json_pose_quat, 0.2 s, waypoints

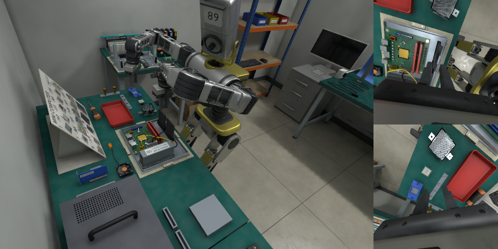R 311 -332 157, 0 0 -100, 71 70 0, 34. L 257 -71 156, 1 -1 -100, -100 -4 -1, 21. Base. Camera 677 675 777, -47 -60 -64, -84 52 13
{"right": {"position": [0.311, -0.332, 0.157], "rotation": [0.000, -0.385, -0.923, 0.001], "gripper": 0.034}, "left": {"position": [0.257, -0.071, 0.156], "rotation": [0.001, 0.720, -0.694, 0.007], "gripper": 0.021}, "base": [0.000, 0.000, 0.000]}

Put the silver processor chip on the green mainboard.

{"right": {"position": [0.294, -0.334, 0.119], "rotation": [0.000, -0.534, -0.845, 0.001]}, "left": {"position": [0.263, -0.048, 0.167], "rotation": [0.001, 0.743, -0.670, 0.006]}}
